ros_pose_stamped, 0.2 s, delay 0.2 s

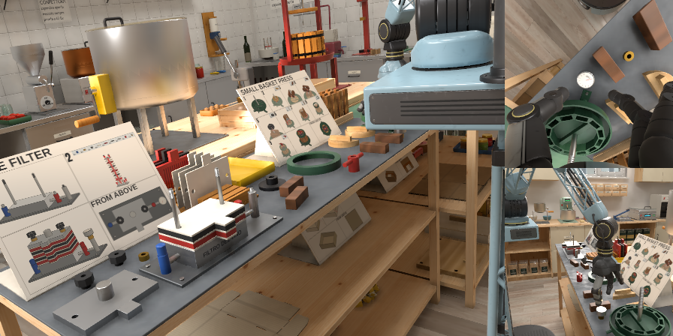R 347 -602 109, 0 1 -100, 79 61 1, 72, tips 0 -49 176, 30 125 157, 0 46 178, -30 124 157. Base. Camera -110 1036 472, 54 -79 -30, -84 -52 -13
pose: {position: {x: 0.3467, y: -0.6024, z: 0.1086}, orientation: {x: -0.442, y: -0.897, z: -0.005, w: 0.001}}
gripper: {position: 0.0715}
thumb: {thumb_x: 0.0000, thumb_y: -0.0485, thumb_z: 0.1757}
index: {index_x: 0.0303, index_y: 0.1248, index_z: 0.1569}
middle: {middle_x: 0.0000, middle_y: 0.0463, middle_z: 0.1782}
ring: {ring_x: -0.0303, ring_y: 0.1244, ring_z: 0.1569}
base: {forward: 0.0000, left: 0.0000, turn_left: 0.000}

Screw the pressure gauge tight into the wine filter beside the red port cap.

pose: {position: {x: 0.3435, y: -0.6048, z: 0.0902}, orientation: {x: -0.442, y: -0.897, z: -0.003, w: 0.004}}
gripper: {position: 0.0717}
thumb: {thumb_x: 0.0000, thumb_y: -0.0487, thumb_z: 0.1764}
index: {index_x: 0.0303, index_y: 0.1249, index_z: 0.1571}
middle: {middle_x: 0.0000, middle_y: 0.0464, middle_z: 0.1784}
ring: {ring_x: -0.0303, ring_y: 0.1245, ring_z: 0.1568}
